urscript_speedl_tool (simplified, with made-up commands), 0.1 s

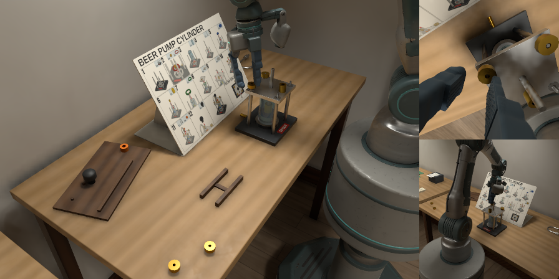R 127 519 919, 15 98 -13, 97 -13 20, 32. Base. Camera 695, 0 62 78, 100 0 0

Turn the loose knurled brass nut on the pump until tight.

speedl(in_tool([-0.019, -0.041, 0.007, 0.00, 0.00, 0.00]), a=5)
rq_move(164)
set_base([0.000, 0.000, 0.00])
